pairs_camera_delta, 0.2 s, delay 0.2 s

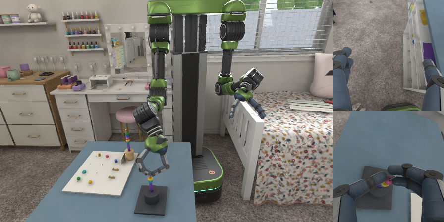R -59 228 685, -19 89 -42, -94 -29 -19, 4, tips 0 -11 130, 12 7 130, -12 13 131. L 393 21 946, -1 90 -44, -100 1 5, 126, tips 0 75 145, 12 -74 147, -12 -74 147. Camera 1333, -3 -91 -40

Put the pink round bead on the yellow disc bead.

R: position x=+0 y=+9 z=+4 rotation rx=-0.1 ry=+0.0 rz=+0.0 grip=+3 thumb thumb_x=+0 thumb_y=-2 thumb_z=+0 index index_x=+0 index_y=+3 index_z=+0 middle middle_x=+0 middle_y=+2 middle_z=+0 | L: position x=+0 y=+0 z=+0
